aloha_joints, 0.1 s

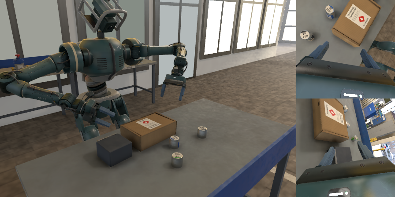R joints 13 79 -38 125 81 -12 -84, 439 -211 146, 63 65 -42, 54 2 84, 72. L joints 94 61 -98 111 103 -55 -24, 462 172 177, 18 -49 -85, -94 -35 1, 100. Torso joints 399. Base. Camera 1256 -673 596, -71 61 -35, 65 76 0
[1.638, 1.061, -1.719, 1.935, 1.794, -0.965, -0.424, 0.91, 0.233, 1.376, -0.661, 2.182, 1.421, -0.214, -1.468, 0.65, 0.399, 0.000, 0.000, 0.000]

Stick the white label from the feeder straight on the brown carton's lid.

done
